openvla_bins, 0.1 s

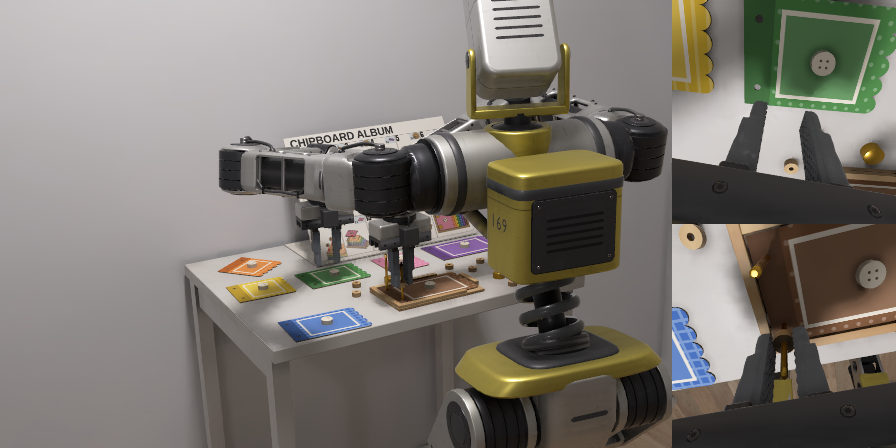R 127 106 1724, 6 96 28, 90 -17 41, 17. L -18 70 1853, 5 96 28, 95 -14 28, 29. Base. Camera 653, -5 -96 -29

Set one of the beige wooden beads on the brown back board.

128 132 129 128 128 128 20 128 128 128 128 128 128 68 128 128 128
